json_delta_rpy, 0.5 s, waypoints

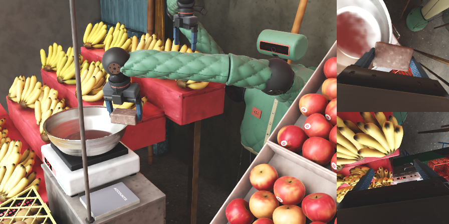R 512 -184 419, 0 0 -100, 0 100 0, 110. L 924 28 261, -21 -18 -96, -65 76 0, 90. Camera 1441 1006 732, -53 -75 -39, -82 58 1

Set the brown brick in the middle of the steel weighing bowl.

{"right": {"position": {"x": 0.0, "y": -0.2, "z": -0.1}, "rotation": {"roll": 0.1, "pitch": 0.0, "yaw": 0.0}}, "left": {"position": {"x": 56.0, "y": -96.3, "z": -12.5}, "rotation": {"roll": -0.2, "pitch": -0.1, "yaw": 32.6}, "grip": 0.73}}
